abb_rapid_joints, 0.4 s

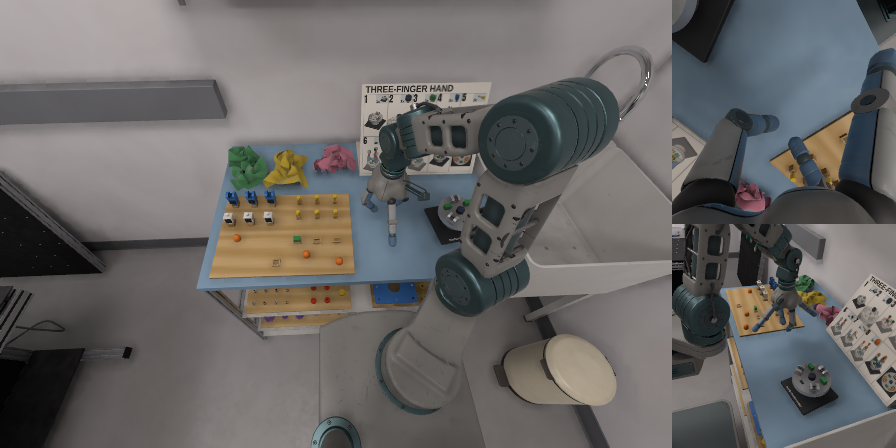R joints 38 -61 7 128 3 42 -73, 480 7 102, 6 -1 -100, -8 100 -2, 25, tips 0 -22 157, 124 0 138, 0 22 157, -124 0 138. Torso joints 591. Base. Head -2 57. Camera 10 161 731, 55 -2 -83, -3 -100 0
MoveAbsJ [38.1,-61.3,6.7,128.0,2.7,42.1,-73.3], vmax, fine, tool0;
g_MoveTo 24.6;
Set_thumb [0.0,-21.8,157.3];
Set_index [123.8,0.0,138.4];
Set_middle [0.0,21.8,157.3];
Set_ring [-123.8,0.0,138.3];
Set_torso [591.3];
Set_base [0.0,0.0,0.0];
Set_head [-1.9,56.6];

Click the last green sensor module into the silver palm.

MoveAbsJ [27.7,-71.8,9.9,127.0,6.4,39.3,-52.3], vmax, fine, tool0;
g_MoveTo 25.1;
Set_thumb [0.0,-21.5,156.8];
Set_index [123.8,0.0,137.8];
Set_middle [0.0,22.2,157.5];
Set_ring [-124.2,0.0,138.0];
Set_base [0.1,0.0,0.0];
Set_head [-2.0,56.5];
